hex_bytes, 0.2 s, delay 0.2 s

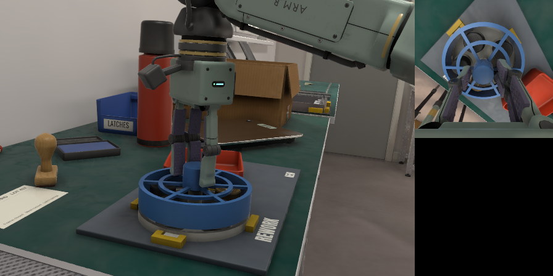R -6 167 535, 0 100 0, -53 0 85, 47. Camera 247, 1 23 97, 100 -6 0

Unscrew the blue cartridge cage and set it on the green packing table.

8008018007FF7FECCC9C4
